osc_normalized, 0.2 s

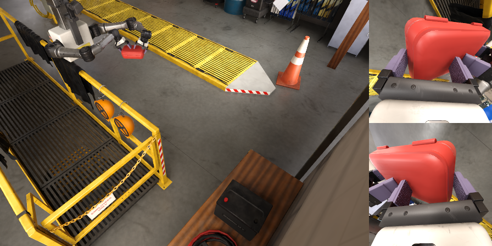R 440 256 219, 40 26 -88, -74 -48 -47, 94. L 553 330 221, -40 -26 -88, -74 -48 48, 94. Base. Camera 2059 -926 1363, -40 52 -76, 79 61 -1

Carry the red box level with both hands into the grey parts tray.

[0.000, 0.000, 0.000, 0.000, 0.000, 0.000, -1.00, 0.000, 0.000, 0.000, 0.000, 0.000, 0.000, -0.99, -0.017, -0.001, 0.163]
